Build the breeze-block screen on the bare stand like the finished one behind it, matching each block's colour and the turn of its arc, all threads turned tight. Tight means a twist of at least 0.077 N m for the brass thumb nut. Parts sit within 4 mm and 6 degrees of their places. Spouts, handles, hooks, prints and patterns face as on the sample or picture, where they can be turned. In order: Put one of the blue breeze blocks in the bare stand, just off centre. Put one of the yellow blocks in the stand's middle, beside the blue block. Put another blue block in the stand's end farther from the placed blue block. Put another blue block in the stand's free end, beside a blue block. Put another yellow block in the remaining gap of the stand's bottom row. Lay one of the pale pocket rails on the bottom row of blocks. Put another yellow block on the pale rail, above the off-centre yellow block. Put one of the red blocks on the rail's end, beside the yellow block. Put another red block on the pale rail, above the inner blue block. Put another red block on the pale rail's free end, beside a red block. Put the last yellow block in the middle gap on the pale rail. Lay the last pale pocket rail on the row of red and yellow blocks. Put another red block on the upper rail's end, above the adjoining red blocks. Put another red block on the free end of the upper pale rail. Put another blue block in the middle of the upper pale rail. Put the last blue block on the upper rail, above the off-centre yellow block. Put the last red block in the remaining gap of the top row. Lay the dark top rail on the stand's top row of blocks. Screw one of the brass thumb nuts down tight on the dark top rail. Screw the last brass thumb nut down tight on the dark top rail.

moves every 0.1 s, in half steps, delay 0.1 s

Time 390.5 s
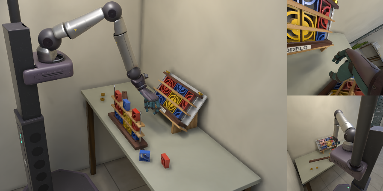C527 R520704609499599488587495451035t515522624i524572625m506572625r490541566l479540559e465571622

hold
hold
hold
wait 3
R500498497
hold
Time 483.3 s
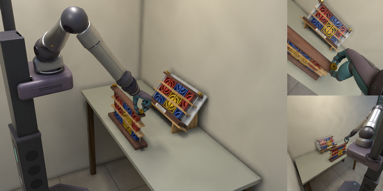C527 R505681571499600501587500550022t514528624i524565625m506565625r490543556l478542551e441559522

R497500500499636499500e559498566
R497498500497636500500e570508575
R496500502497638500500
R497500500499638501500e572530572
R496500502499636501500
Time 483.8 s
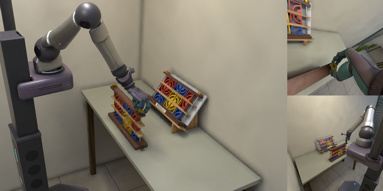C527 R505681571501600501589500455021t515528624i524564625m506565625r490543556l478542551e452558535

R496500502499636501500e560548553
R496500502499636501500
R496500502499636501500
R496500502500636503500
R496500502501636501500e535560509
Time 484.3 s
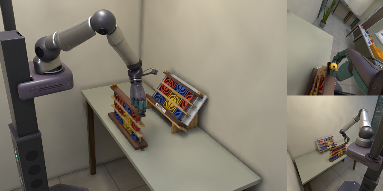C527 R505681571501600500512500401021t515528624i524564625m506565625r490543556l478542551e465567546

R496500502501636501500
R497500500501636501500
R497500500501636501500
R497500500500636500500
R497500500500636500500
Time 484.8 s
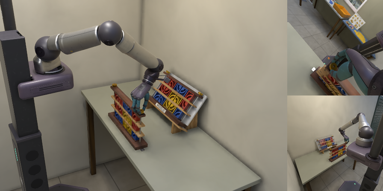C527 R505681571500600500424500436021t515528624i524564625m506565625r490543556l478542551e470578546

R497500500500636500500
R497500500501636499500e471526427
R497500500501636499500e453542397
R497500500501638499500e434556375
R497500500503638500500e417562368
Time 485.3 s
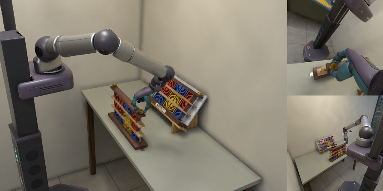C527 R505681571500600499404500528021t515528624i524564625m506565625r490543556l478542551e466585534

R497500500501638499500e402544376
R497500500501638499500e394534387
R497498500500638497500
R497498500500636497500
R497498500500636497500
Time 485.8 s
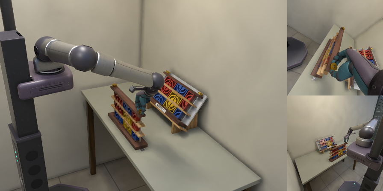C527 R505682571499600499471500596021t514528624i524564625m506565625r490543556l478542551e447593510

R496500499500636497500
R496500499500630497500e466388520
R494500500500616497500t502516495i499494498m500493497
R497500500501590499500t501505499i499498500m500497499
R497500500500564497500t500498500i500501500m500501500
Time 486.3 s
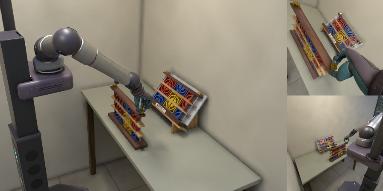C527 R505682571499600500561501579021t514529624i524565625m506565625r490543556l478542551e436574509

R497500500500536497500t500496500i500503500m500503500
Rt500495500i500505500m500505500
Rt501491500i500510500m500510500r500498503l500498504
Rt501493500i500508500m500507500r500499503l500499503
Rr500498506l501498506
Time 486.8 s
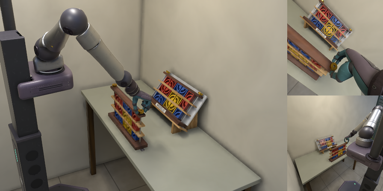C527 R505682571500600500581500558033t514522624i524571625m506571625r490543556l478541551e440561520

Ri500501500r500499503l501500503
R499498501500492500500t500500501l500500503
R499496501500480500500r500500502l500500502
R499498501500456500500
R497498500500426500500r500500502e457620403
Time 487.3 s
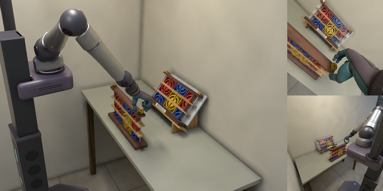C527 R505682571500600500579500562042t515518624i524575625m506575625r490541562l478540557e439563518

R499496499500398500500r500500502l501500501
R501494499500376500500r500500502
R501494499501364499500
R499496501501358501500r500499501l500499501
R497498503501356501500r500499501
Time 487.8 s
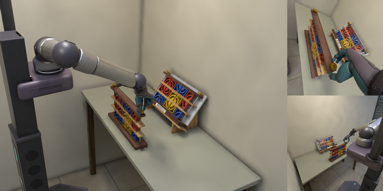C527 R505681570500600499520501598042t515518625i524575625m506575625r490541565l479540559e436590503

R498498506500356503500
R498498506499356501500
R498498506499356501500
R498498506499356501500
R496498504499356501500
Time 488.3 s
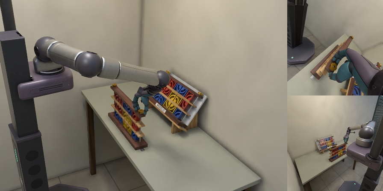C527 R505681571501600500426500567042t515518625i524575625m506575625r490540566l479539560e455600516

R496498504497356500500
R495496503497356500500e549458581
R496496502497356500500
R496496502497356500500
R496498502499356499500
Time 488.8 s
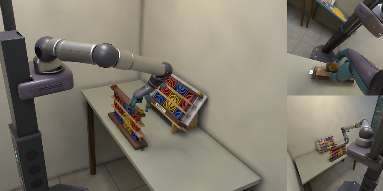C527 R505681571500600501404500471042t515518625i524575625m506575625r490540566l479539560e467595532

R496498502499356499500
R497498500500356500500
R496498499499356501500
R496498499500356500500e467444476
R496498499499356499500
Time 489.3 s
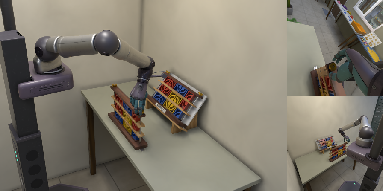C527 R505681571500600500476500403042t515518625i524575625m506575625r490540566l479539560e467584536

R496498499499358499500e446446449
R497496500499358499500
R497498500500358500500e422448434
R497498500500358500500
R497498497500356500500e405458429
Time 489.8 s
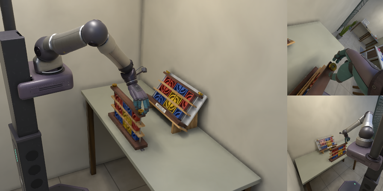C527 R505681571500600500571500430042t515518625i524575625m506575625r490540566l479539560e456572527

R497498497501356499500
R499498499501356499500
R500498497503358500500
R501498499503358500500
R503496497503358500500
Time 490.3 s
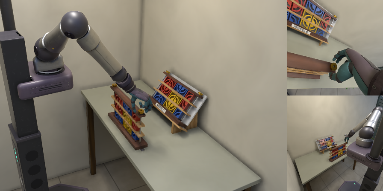C527 R505681571500600499597500526042t515518625i524575625m506575625r490540566l479539560e440562519

R503496497503358500500e539496540
R501496496500358500500
R501498499500358500500
R501500499501358501500
R501500499500358503500
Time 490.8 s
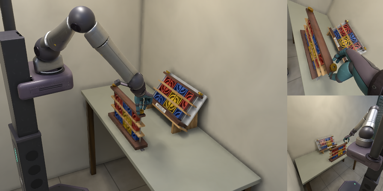C527 R505681571501600500527500596042t515518625i524575625m506575625r490540566l479539560e447561527

R501500499499358501500
R503500500499358501500
R503500503500358500500
R502500504499358501500
R502500504499358501500
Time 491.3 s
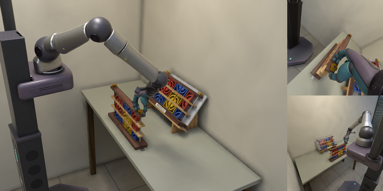C527 R505681571500600500431500573042t515518625i524575625m506575625r490540566l479539560e462572536

R500500506499362501500
R500500506500370500500
R502498504500392500500t500512500i500489501m500489501
R500498503500418500500e510504519
R500498503499448499500t500502499i499498500m500499500e504514493
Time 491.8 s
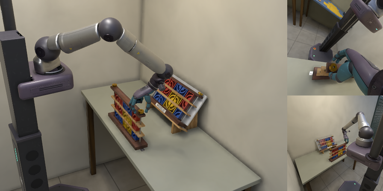C527 R505682571500600500401500485038t515520625i524573625m506573625r490540566l479539560e470574551

Rt500507498i499498499m500498499r500500499l500501499
Rt501515496i499495498m500496498r500500497l501500498
R499498501500498500500t502524493i499489497m500489496l501500497
Rt502522493r500500497l501501497
Rt502522493i499489497m499492497r500500497l501501497
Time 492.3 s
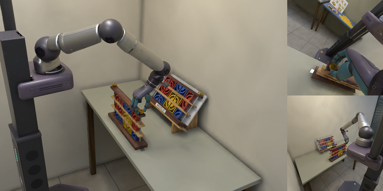C527 R505682571500600500407500463022t515529624i524566625m506565624r490540564l479539558e470576550

R494498500500504500500r500500497
R496498502500514500500r500500497l500500498
R496498502500532500500r500500497l500500498
R497498500500562500500l500500498
R497498500500590500500
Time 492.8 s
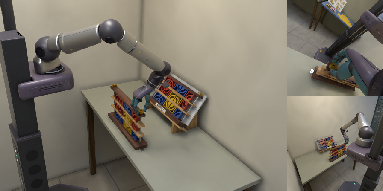C527 R505682571500600500405500468020t515529624i524566625m505564624r490540559l479540554e470577549

R496498499500616500500r500501498l500501498
R497498500500632500500e467506425
R496498499500642500500
R497498500503646500500t504522492i498490497r499502499l500501499
R497498500503646500500
